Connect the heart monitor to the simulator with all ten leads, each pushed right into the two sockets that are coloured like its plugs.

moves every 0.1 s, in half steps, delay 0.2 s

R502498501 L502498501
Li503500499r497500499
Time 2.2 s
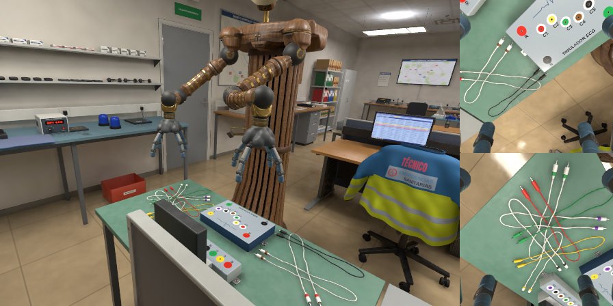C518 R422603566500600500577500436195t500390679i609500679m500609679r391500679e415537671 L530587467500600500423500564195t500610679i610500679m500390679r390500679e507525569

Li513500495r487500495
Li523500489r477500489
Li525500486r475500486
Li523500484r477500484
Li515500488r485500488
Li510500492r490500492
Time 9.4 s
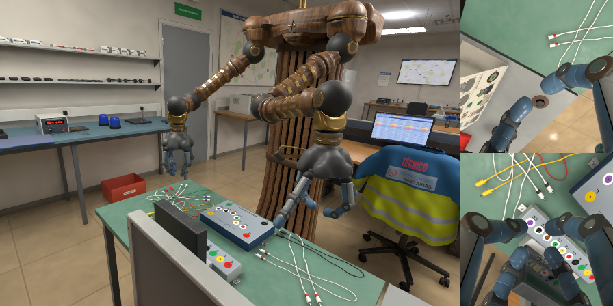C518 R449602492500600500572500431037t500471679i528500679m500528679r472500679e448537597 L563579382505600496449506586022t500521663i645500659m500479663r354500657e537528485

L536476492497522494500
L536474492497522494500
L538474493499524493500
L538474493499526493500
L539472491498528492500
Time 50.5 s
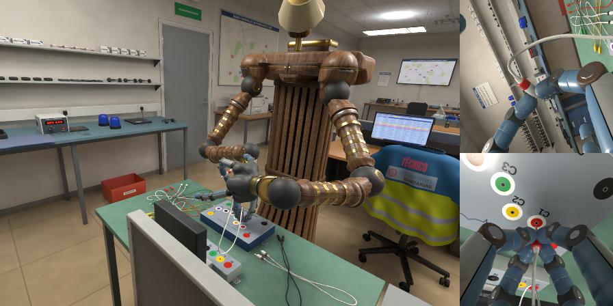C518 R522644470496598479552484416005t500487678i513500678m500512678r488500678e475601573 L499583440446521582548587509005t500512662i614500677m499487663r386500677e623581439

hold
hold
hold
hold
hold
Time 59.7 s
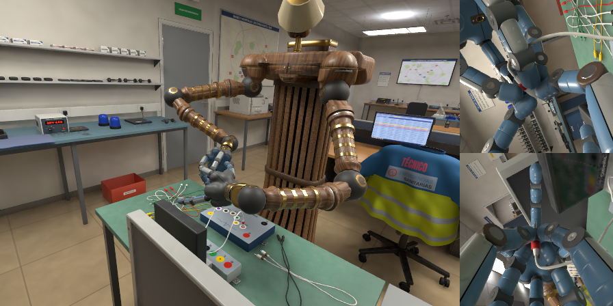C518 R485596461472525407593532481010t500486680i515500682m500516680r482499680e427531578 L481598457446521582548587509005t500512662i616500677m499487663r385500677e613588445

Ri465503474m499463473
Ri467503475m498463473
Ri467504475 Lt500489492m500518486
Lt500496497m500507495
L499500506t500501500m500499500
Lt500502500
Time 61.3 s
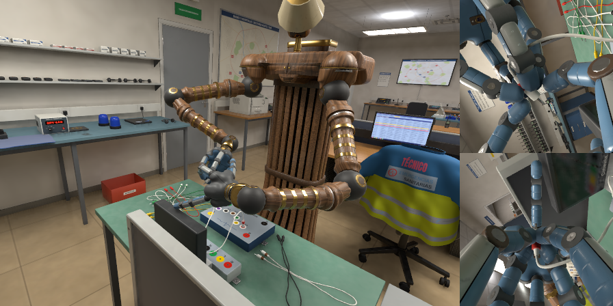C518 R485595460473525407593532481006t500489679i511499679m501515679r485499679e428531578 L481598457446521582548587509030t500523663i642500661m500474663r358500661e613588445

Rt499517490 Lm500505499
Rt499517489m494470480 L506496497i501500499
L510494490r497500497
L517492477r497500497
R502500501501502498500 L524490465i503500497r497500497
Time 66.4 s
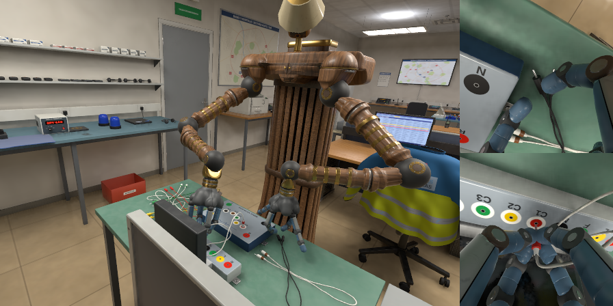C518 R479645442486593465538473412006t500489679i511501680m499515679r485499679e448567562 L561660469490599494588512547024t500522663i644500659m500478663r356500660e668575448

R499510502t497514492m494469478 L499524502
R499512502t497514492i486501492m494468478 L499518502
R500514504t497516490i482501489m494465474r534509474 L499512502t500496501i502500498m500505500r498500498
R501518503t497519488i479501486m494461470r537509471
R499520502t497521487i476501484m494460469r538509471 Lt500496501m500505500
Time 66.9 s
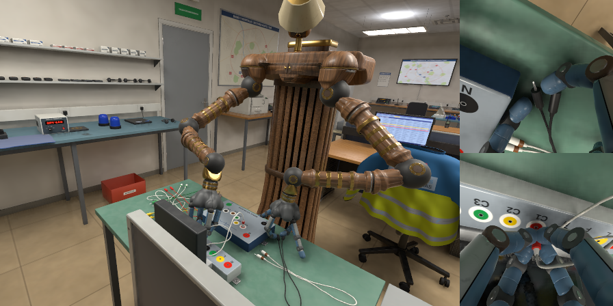C518 R479648442486593465539472412006t500489679i511501680m499515680r485499679e449569562 L561666469486599493587515546022t500520662i644500659m500479663r357500660e670576450

R499522502t497520487 Lt500496501m500506500r497500497
R499522502t497520487 Lt500496501m500505500
Rt500524484i465499473m501463473r535500475 Lt500501501m500501499
L500500500t500497497i501500499m500510492r498500498
Lt500491492i497500502m500518484r502500501
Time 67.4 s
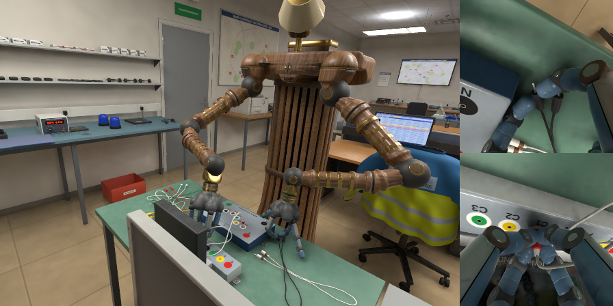C518 R479649442486592464539472412005t500490678i511501679m499515679r485500678e450570562 L561666469486599493587515546010t500514662i643500660m500484664r358500661e670576450

Lt500487489i494500505m500522481r506500504
Li492500506m501518485r507500505
Lt500487490i494500505m502518486r506500504
Li494500505r505500504
Li494500504r504500503
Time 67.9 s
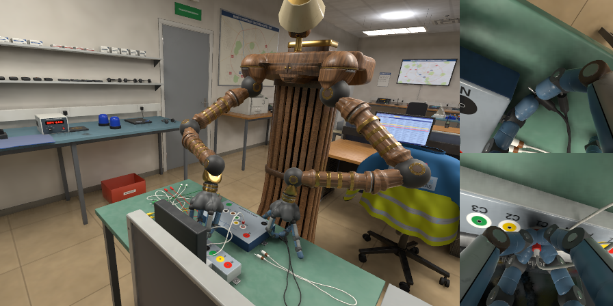C518 R479650442486592465539472412005t500491678i510501679m501515679r485499678e450570562 L561666469486599493587516546005t500513661i635500666m499488660r366500667e670576450

Rt500512493i481499488m500480488r519501489 L499492502t500487489r504500503
R499512502t500499500i499500500m500499500r501500500 L499472502
R499510502i501500500m500501500r499500500 L496448498503498499500
R500506500t500498500i502500500m500501500r499500500 L495424493506494497500t500490492i501500499m502514490r502500501
R500502500t500498500i502499500m500501499r499500499 L491410484512488495500t500493494m503510494
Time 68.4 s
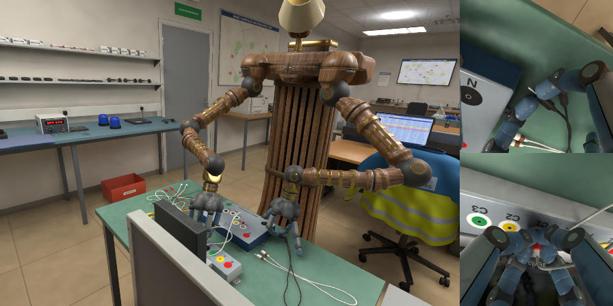C518 R479650442486593465539472412008t500489678i511501679m501517680r483498679e450570562 L561660469486599493587515547005t500513661i626500673m499488661r370500671e670575449

R500498500t500497500i503499500m500502499r498501499 L487406474518480492500t500491493m503512492
R501488503t500489501i511499500m499508499r491502500 L484404466522476489500t500489491m502514490r502500501
R506474506t500487500i513499499r490502499e493486496 L482406458522476489500t500488490i506500496m502516487r503500502e464478467
R510454510t500493500i507500500m499503500r495501500e489476494 L481410451522476489500t500487488m502518485r503500502e461472463
R514436512503500499500t500494500i507500500m500505500r494500500 L480412448523476487500
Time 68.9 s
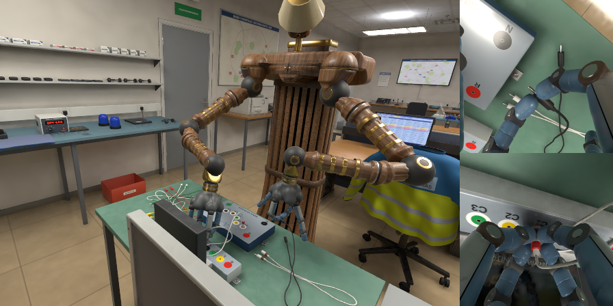C518 R480648442486593465538472412023t500480678i519500678m500522679r477499678e449569562 L558635461493599508578500563005t500512661i623500675m499488661r374500672e666569442

R514440512505500498500t500491501i509500501m500509500r491500501 L479414443525476488500t500486488m502519485
R509464509505500498500m500508500r492500501 L479418438524476490500r499500499e460460460
R504480505506500497500r496500500 L479422434522476489500e467424448
R506482506506500497500 L480422432522476489500e465422451
R508476507508500498500 L481422430524476490500r502500501e467420457
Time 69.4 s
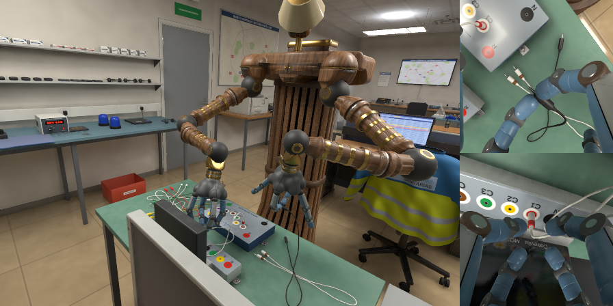C518 R483636444487594469538476411043t500468679i531500679m500531679r467500679e447564561 L553612445499596529561478576005t500512661i623500674m499488661r375500673e656557431

R510472507509500496500 L482424433524476490500e466420461
R510468507512500495500 L483422431522474489500m503519485r504500502e463432468
R510468510512500495500 L482422436522476489500e462434473
R517468511513500493500 L483420439524476490500e460428474
R521468516515500494500 L487418440524474490500t500486488r503500501e460434478
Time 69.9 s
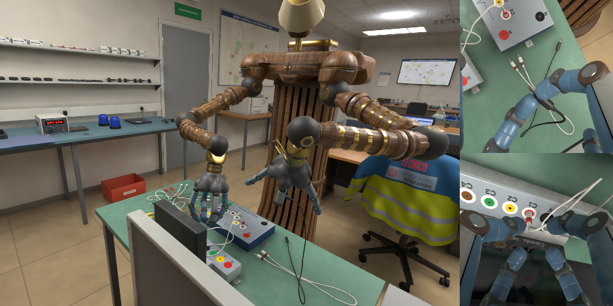C518 R485629446491597477537482409044t500468679i532500679m500532679r468500678e447559556 L548591427500587549539455580005t500512661i623500674m499488661r378500675e648537422

R524468520516500495500 L490416447522476489500e462426482
R528468520517500493500 L492414452522476489500e465430485
R531468522515500492500 L492412459522474489500t500487489m503517487r504500501e463454489
R536470526515500492500 L494412465524474490500t500489491m503514490r504500502e465472493
R540474526512498495500t500501500i499500500m500499500 L497412471524476490500t500488489m503516488e469474494
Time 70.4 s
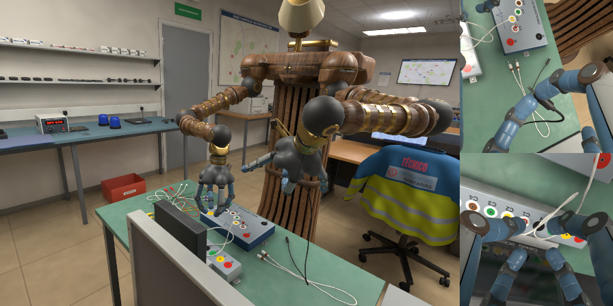C518 R492621451497600491536493407044t500468679i532500679m500532679r468500678e448554551 L544568412494575566515435575005t500512661i623500674m499487662r382500676e640519418

R542482523506496497500t500506498i493500497m500493497r506500498 L501414478524476490500t500487488m503519486e473474495
R543484517499492497500t500503500i497500500m500497500r501500501 L502412483525476488500t500486487m503520485
R546490511491486500500t500503499i496500498m500496498r503500499 L504412488525476488500
R548494508486484501500t500507497i490500496m500489496r510500496 L505414491524476490500r500500499
R550496504483484502500t500501500i499500500m500499500r501500500 L507414492524476490500e495476502
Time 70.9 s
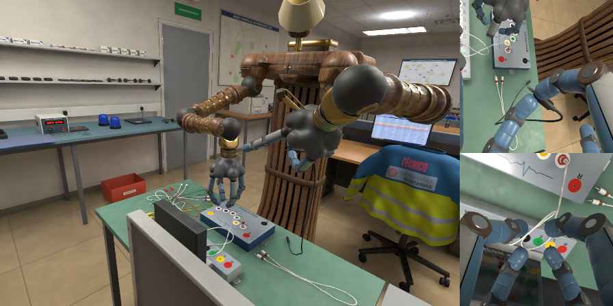C518 R504616455499600493542494410036t500472679i528500678m500528678r470500678e449553549 L544543405483559579491420559004t500512661i623500674m499488662r385500678e636511417

R552496505481484501500t500498501i503500502m500503502e501506503 L507414492525476488500e497472501
R552494505481482501500 L506412494525474488500e498478499
R552492505481482501500 L507414495525474488500e507476504
R557500508481482501500 L509418496525476488500e505496503
R556496505478482502500 L509414496524476490500e506522501
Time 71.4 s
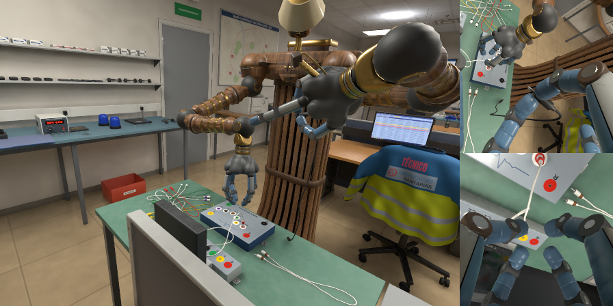C518 R518615456500597477556481420037t500472679i528500679m500528679r472500678e449556550 L545519402469544585471411535004t500512661i623500674m499488662r385500677e639502418

R557496504478480502500 L511416497525474491500e506538497
R560500503478480502500 L513418498526474489500e504546497
R562502499477480501500 L512416499526476489500e497542496
R560510494477478501500 L511416501524476490500e503528499
R556516489477478501500 L508416502523478492500e504510500
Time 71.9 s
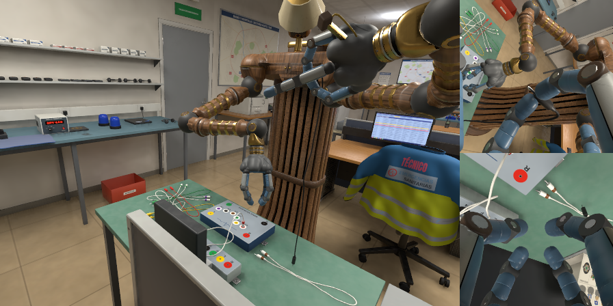C518 R535615455504591458570468437037t500471679i528500679m500528679r472500678e451559550 L547495400453529584457410507004t500512661i623500674m499488662r385500677e643509418

R550522484477480501500 L507420504516484495500e497502501
R543526480478480502500 L504428505508492498500
R529522484484484500500 L500452504
R511508492 L497476505
Lt500489490m504514490r501500501
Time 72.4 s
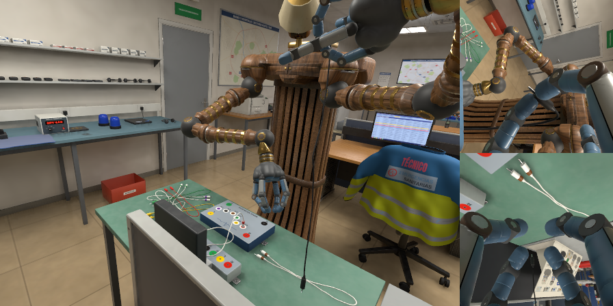C518 R548620449511582443581459458037t500471679i528500679m500528679r472500678e455565550 L548475400445522580452413491004t500512661i623500674m499488662r385500677e643507418

Lt499492493i504500498m504509495r503500502
Lt500493494m504506496r502500501
Lt499493494i504500497r501500500
Li503500498m500507495r499500499
L499498506i501500499m498509494r498500499
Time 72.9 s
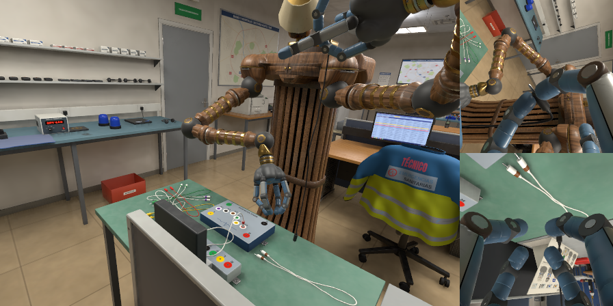C518 R548621449512581443581458458037t500471679i528500679m500528679r472500678e455566551 L548475400445522580452413491005t500512661i626500673m503487663r387500678e643507418

Li498500501
Lt500492493m498511493
Li497500502m498511493
Li497500502r499500500
Lt500491492m499512492
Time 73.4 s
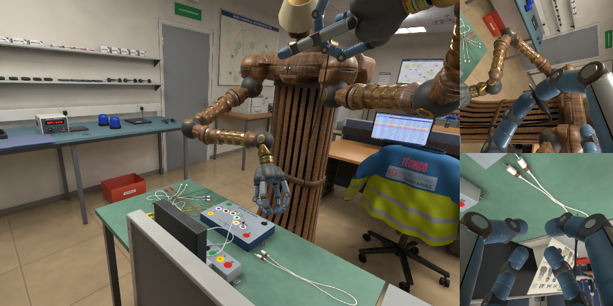C518 R548621449512581443581458458037t500471679i528500679m500528679r472500678e455566551 L548475400445522580452413491005t500512661i625500673m502487663r386500677e643507418

Li500501500m499512492
hold
Lt500490492i501500499m499513491
hold
Lt500490491m498514490
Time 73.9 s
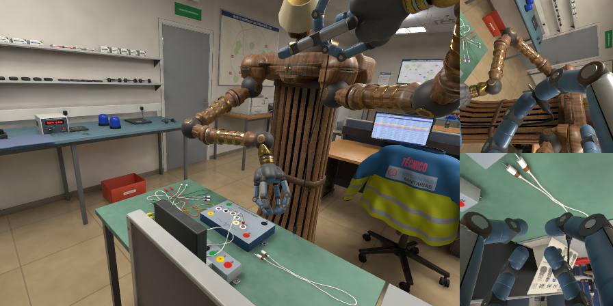C518 R548621449512581443581458458037t500471679i528500679m500528679r472500678e455566551 L548475400445522580452413491005t500512661i624500674m501487663r384500677e643507418

Lt500489491i498500501
Li497500501m499515490
Lt500489490m499515489
Li497500501
Li496500502
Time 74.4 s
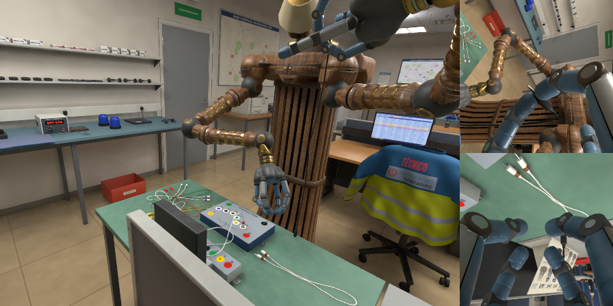C518 R548621449512581443581458458037t500471679i528500679m500528679r472500678e455566551 L548475400445522580452413491004t500511662i621500675m500487663r384500677e643507418

hold
Li496500502
Lt500492493i496500501m500510494r502500501
Lt500493494m500508495r501500501
Lr501500500
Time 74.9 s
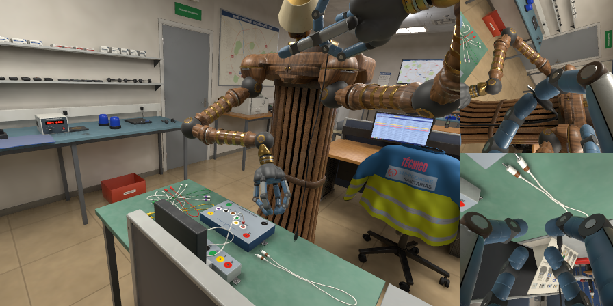C518 R548621449512581443581458458037t500471679i528500679m500528679r472500678e455566551 L548475400445522580452413491004t500511662i616500677m500487663r385500677e643507418

hold
hold
hold
hold
hold
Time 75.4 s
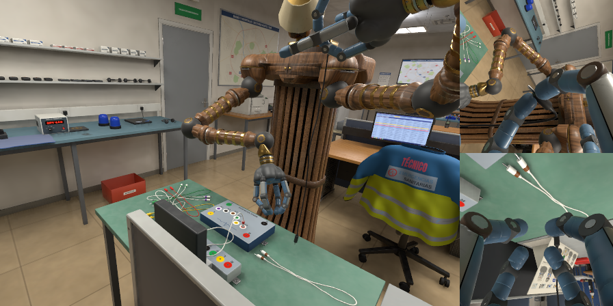C518 R548621449512581443581458458037t500471679i528500679m500528679r472500678e455566551 L548475400445522580452413491005t500512662i614500677m500487663r386500677e643507418

hold
hold
hold
hold
hold
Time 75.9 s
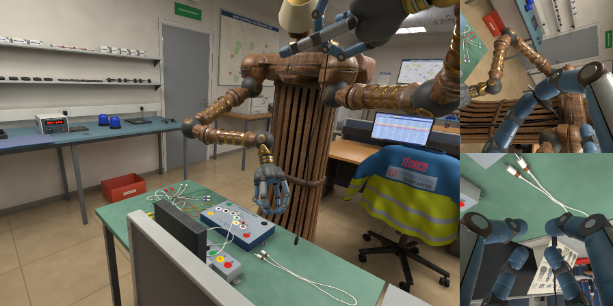C518 R548621449512581443581458458037t500471679i528500679m500528679r472500678e455566551 L548475400445522580452413491005t500512662i614500677m500487663r386500677e643507418

hold
hold
hold
hold
hold
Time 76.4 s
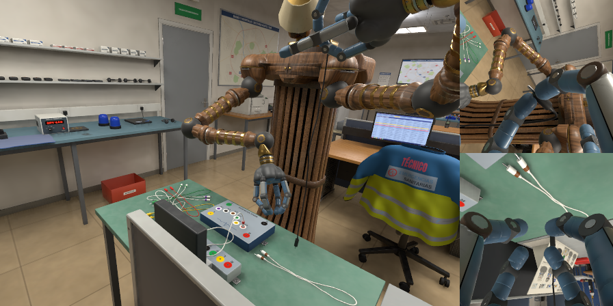C518 R548621449512581443581458458037t500471679i528500679m500528679r472500678e455566551 L548475400445522580452413491005t500512662i614500677m500487663r386500677e643507418

hold
hold
hold
hold
hold
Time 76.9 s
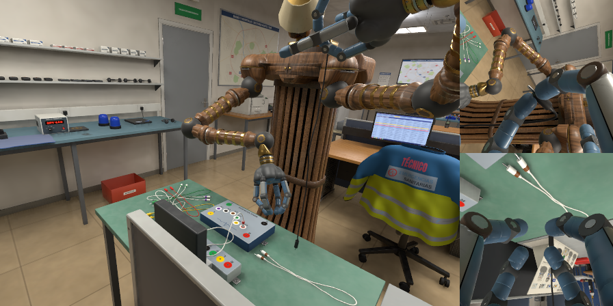C518 R548621449512581443581458458037t500471679i528500679m500528679r472500678e455566551 L548475400445522580452413491005t500512662i614500677m500487663r386500677e643507418

hold
hold
hold
Li501500500m498508495r499500500
hold
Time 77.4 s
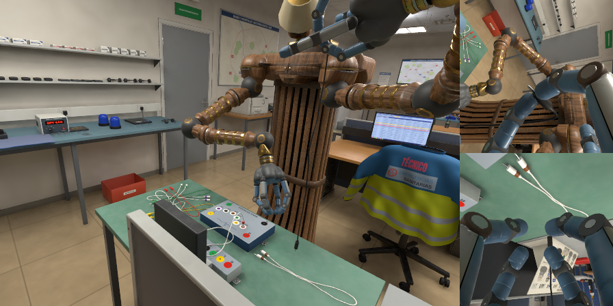C518 R548621449512581443581458458037t500471679i528500679m500528679r472500678e455566551 L548475400445522580452413491005t500512662i614500677m500487663r386500677e643507418

hold
hold
hold
hold
hold
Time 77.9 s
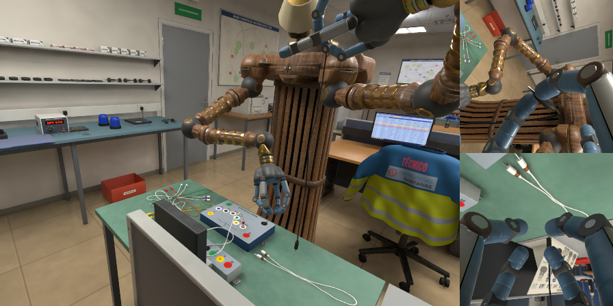C518 R548621449512581443581458458037t500471679i528500679m500528679r472500678e455566551 L548475400445522580452413491005t500511662i615500677m499487663r385500677e643507418

hold
hold
hold
hold
hold
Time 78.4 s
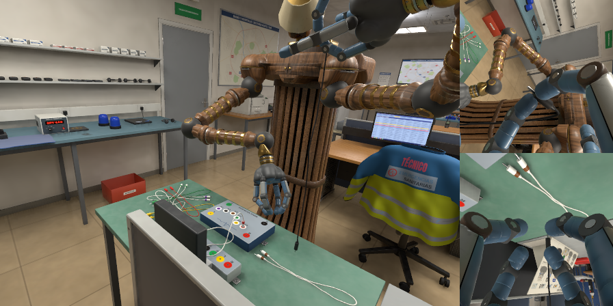C518 R548621449512581443581458458037t500471679i528500679m500528679r472500678e455566551 L548475400445522580452413491005t500511662i615500677m499487663r385500677e643507418

hold
hold
hold
Lt500493493m500508495
hold
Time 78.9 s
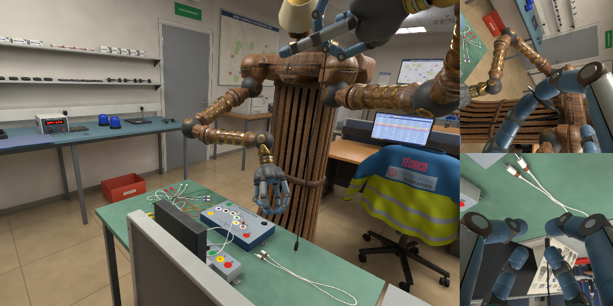C518 R548621449512581443581458458037t500471679i528500679m500528679r472500678e455566551 L548475400445522580452413491005t500511662i615500677m499487663r385500677e643507418

hold
hold
hold
hold
hold
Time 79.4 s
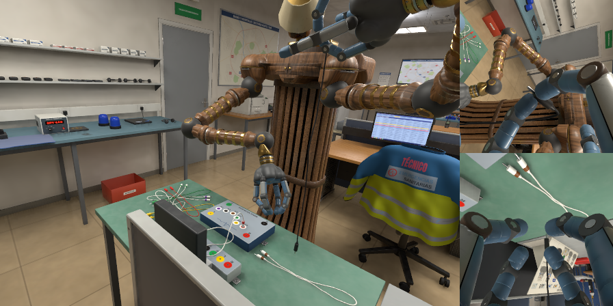C518 R548621449512581443581458458037t500471679i528500679m500528679r472500678e455566551 L548475400445522580452413491005t500512661i615500677m499487663r385500677e643507418

hold
hold
hold
hold
hold
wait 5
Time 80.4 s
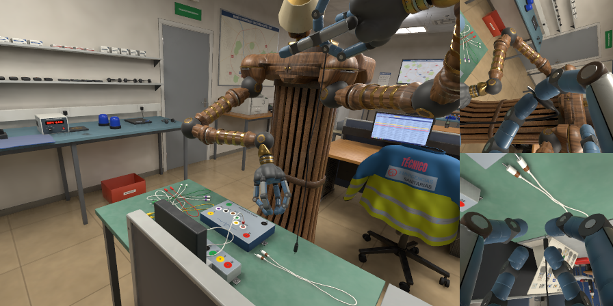C518 R548621449512581443581458458037t500471679i528500679m500528679r472500678e455566551 L548475400445522580452413491005t500512661i615500677m499487663r385500677e643507418

hold
R517506493500510500500t500498500i502500500m500502500r498500501
R536514483500522500500
R552520476499528502500 L502498505
R555520473499530502500e579528447
R555522473499530502500e583524447
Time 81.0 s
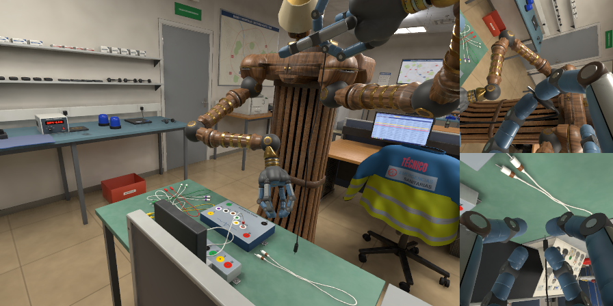C518 R554624445505581442575459448041t500470679i530500679m500530679r470500679e464571544 L548475400445522580452413491005t500512661i615500677m499487663r385500677e643507418

R554522472497532501500e587522449
R549522468497532501500e588518452
R540516460497530501500e587510454
R521510457497528501500e571502461
R506506460500524500500e554496468
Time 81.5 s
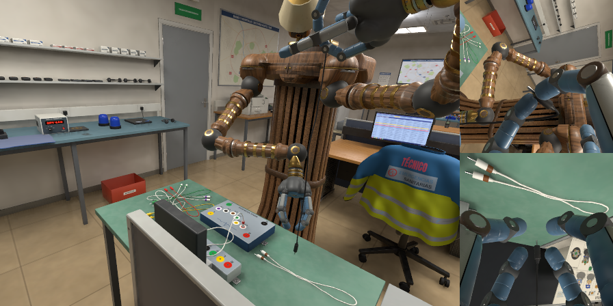C518 R567630436488581443557459429041t500469679i530500679m500530679r470500679e487576531 L548475400445522580452413491005t500512661i615500677m499487663r385500677e643507418

R498500474500514500500e528494481
hold
hold
hold
hold
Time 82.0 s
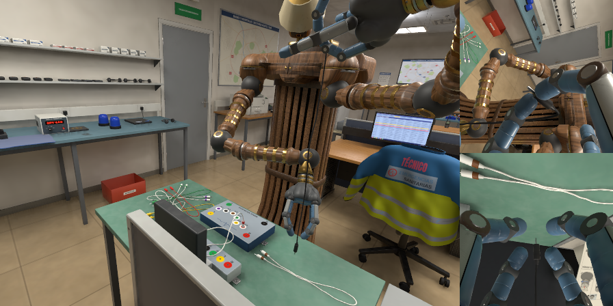C518 R567631430481581445548459423041t500469679i530500679m500530679r470500679e494575527 L548475400445522580452413491005t500512661i615500677m499487663r385500677e643507418

hold
hold
hold
Lm501508495
hold
hold
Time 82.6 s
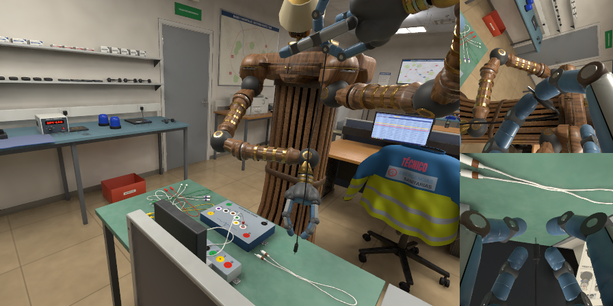C518 R567631430481581445549459423041t500469679i530500679m500530679r470500679e494575527 L548475400445522580452413491005t500512661i615500677m499487663r385500677e644507418

hold
hold
hold
hold
hold
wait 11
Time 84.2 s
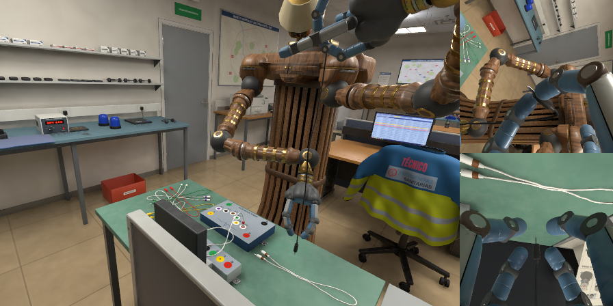C518 R567631430481581445549459423041t500469679i530500679m500530679r470500679e494575527 L548475400445522580452413491005t500512661i615500677m500487663r385500677e644507418

hold
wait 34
R493498480
R487496457499500502500
R482496445501500503500
R482496445t500503500i497500500m500497500r503500500
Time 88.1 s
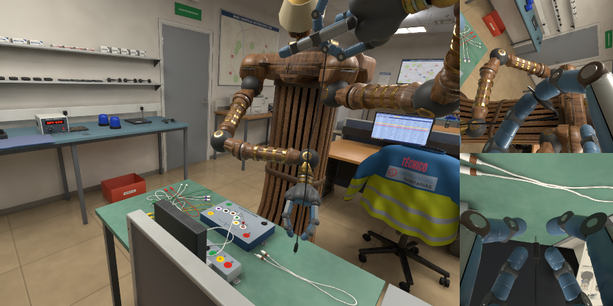C518 R566631425480581445549459423041t500469679i530500679m500530679r470500679e495574525 L548475400445522580452413491005t500512661i615500677m500487663r385500677e644507418

R484496455t500505500i495500500m500495500r505500500e513478480
R485496469r506500500
R492496486t500505500i495500500m500495500r506500500
R498498499t500505500i495500500m500495500r506500500
R501498503t500505500i495500500m500495500r506500500
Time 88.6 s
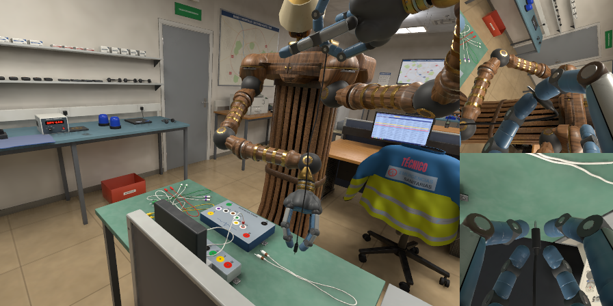C518 R562630414480581445549460423031t500475679i526500679m500526679r475500679e497569521 L548475400445522580452413491005t500512661i615500677m500487663r385500677e644507418

Rt500505500i495500500m500494500r506500500
Rt500505500i495500500m500494500r506500499
Rt500505500i494500500m500494500r506500499
Rt500505500i494500500m500494500r506500500
Rt500505500i494500500m500494500r505500500
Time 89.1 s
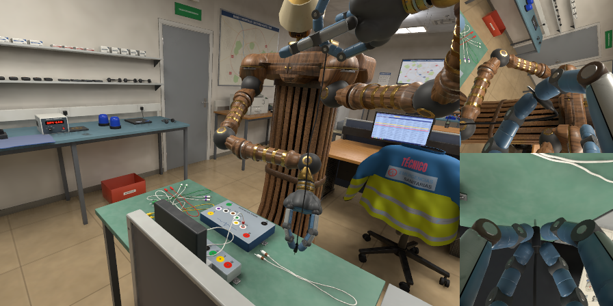C518 R562630413480581445549460423016t500482679i519500679m500518679r484500679e497569521 L548475400445522580452413491005t500512661i615500677m500487663r385500677e644507418

Rt500505500i493500499m500496499r501500500 Lt500493494m499509495
Rt500504497i492500495m500492495r508501495
Rt500513491i479500486m500478486r522501486
Rt500521485i468499476m500467476r533501476
Rt500523484i466499474m500466474r535501474
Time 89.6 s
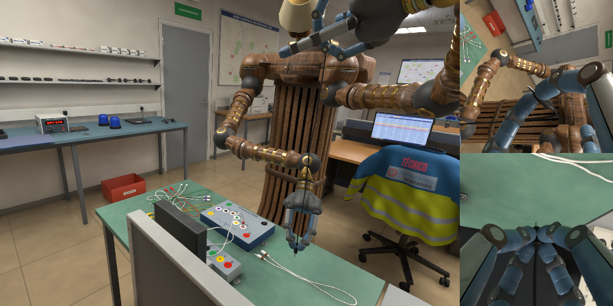C518 R562630413480581445549460423008t500486678i514500679m500514679r487499679e497569521 L548475400445522580452413491005t500512662i615500677m499487663r385500677e644507418

Rt500522485m500467475
Ri467499475r533501475
Rm500468476
R500498504
hold
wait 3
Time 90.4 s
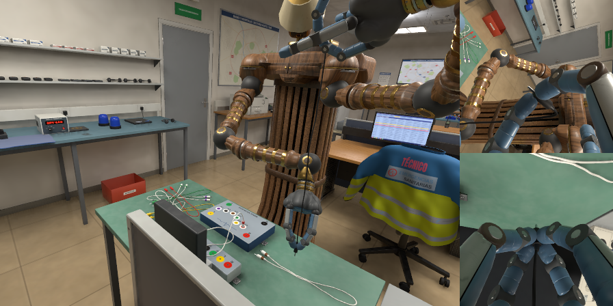C518 R562630414480581445549460423005t500487678i513500678m500513678r488499678e497570521 L548475400445522580452413491005t500512662i615500677m499487663r385500677e644507418

R491492534504500500500 L483534518
R483486566511498497500 L467572532
R478482586515496494500e449512531 L458590539t500492493m500510493
R474482598516496495500e447510535 L458590539t500491492m500512491
R474482602517498493500e449512539 L459590537t500489491m500515489
R474482602517498493500e453514540 L462590536t500488489m500517487
